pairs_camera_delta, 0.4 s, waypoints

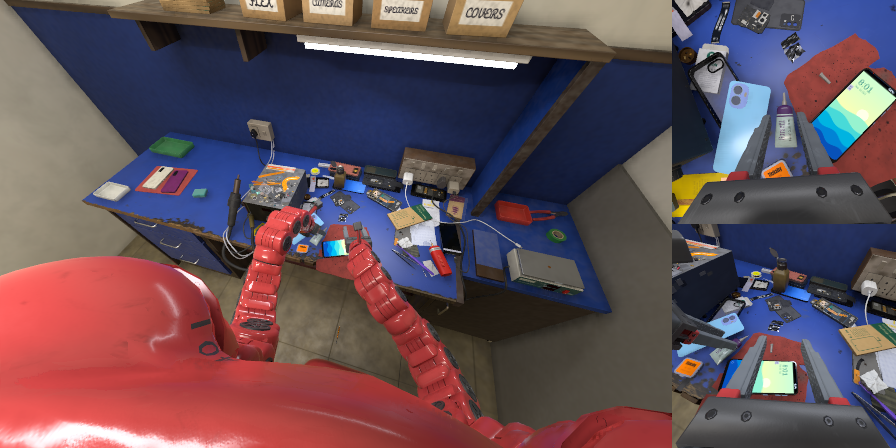R 65 19 820, -5 -40 92, 100 -5 3, 50. L -70 27 916, 25 20 95, 83 46 -31, 38. Camera 803, 0 -59 -81

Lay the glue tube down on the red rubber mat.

R: position x=+0 y=+0 z=+0 | L: position x=-9 y=-32 z=-68 rotation rx=-0.1 ry=+0.0 rz=+0.0 grip=+22
